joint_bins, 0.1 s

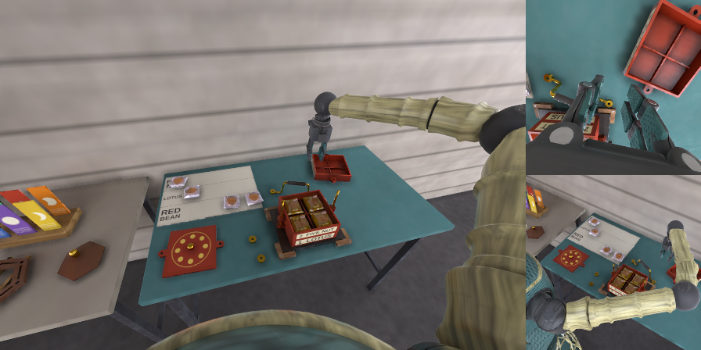R joints 109 51 63 89 103 79 -138, 818 -374 168, -1 0 -100, -15 -99 0, 40. Torso joints 618. Base. Head -10 41. Camera 133 -15 694, 74 -13 -66, -17 -98 0

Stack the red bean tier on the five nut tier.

125 127 127 118 129 127 123 90 128 128 128 128 128 128
